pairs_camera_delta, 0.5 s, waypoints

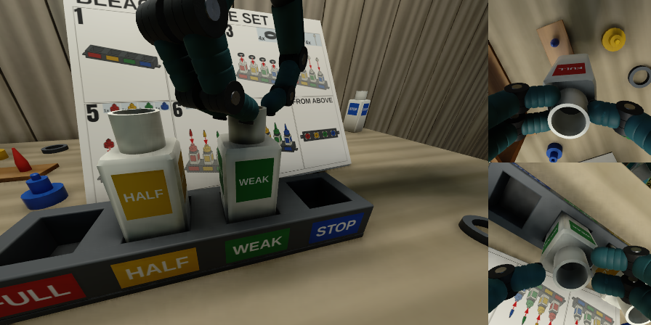R 6 -35 136, -5 92 39, -61 28 -74, 34, tips 0 -27 129, 12 24 131, -12 24 131. L -504 -139 229, -1 93 38, 15 -37 92, 21, tips 0 21 129, 12 -15 131, -12 -19 131. Base. Head 0 25. Camera 148, 0 -91 -42

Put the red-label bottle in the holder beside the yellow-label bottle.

R: position x=+86 y=-36 z=-1 rotation rx=+0.7 ry=+0.5 rz=-1.1 grip=+2 thumb thumb_x=+0 thumb_y=-1 thumb_z=+0 index index_x=+0 index_y=+2 index_z=+0 middle middle_x=+0 middle_y=+2 middle_z=+0 | L: position x=+121 y=-2 z=-50 rotation rx=-0.8 ry=+3.5 rz=+1.0 grip=-15 thumb thumb_x=+0 thumb_y=-7 thumb_z=-3 index index_x=+0 index_y=+6 index_z=-3 middle middle_x=+0 middle_y=+7 middle_z=-3 | base forward=+0 left=+0 turn_left=+0.0
